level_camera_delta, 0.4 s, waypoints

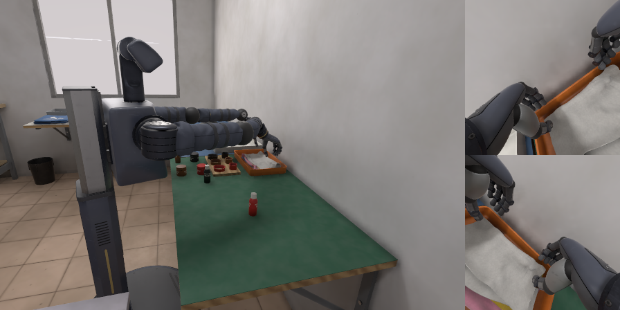R 225 430 1289, 10 99 7, 88 -12 46, 34, tips 15 22 124, 21 71 126, 4 71 125, -12 72 121, -27 74 109. L 190 427 1460, 12 99 -1, -97 12 -20, 34, tips 15 -22 125, 21 -71 125, 4 -71 125, -13 -72 121, -27 -74 109. Base. Camera 522, 1 33 95, 100 -3 0

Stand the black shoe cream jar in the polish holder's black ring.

R499399500500500500501t500500500i500500500m500500500r500500500l499499501 L500399500t500500500i500500500m500500500r500500500l500500500
